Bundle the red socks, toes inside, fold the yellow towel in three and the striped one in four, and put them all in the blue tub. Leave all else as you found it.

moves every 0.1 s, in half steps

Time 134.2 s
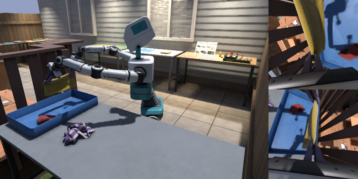C521 R353619643455587479422472555008e449571693 L321619591434574516560564453011e435586557

hold
hold
hold
hold
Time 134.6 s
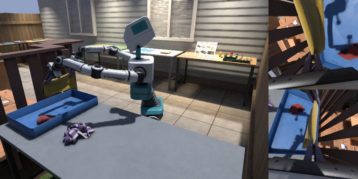C521 R353619643455587479422472555008e449571693 L321619591434574516560564453011e435586557

hold
hold
hold
R500512503 L499514501
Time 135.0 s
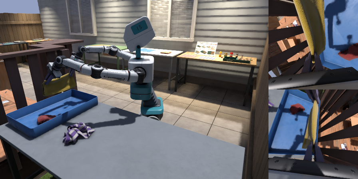C521 R353619643455587479422472555008e449571693 L321619591434574516560564453011e435586557

R500530506501502499500 L497532506
R497556508500502497500 L495556510500502500500
R498574510502504496500 L495574510
R502584509503504494500 L497586508499502499500
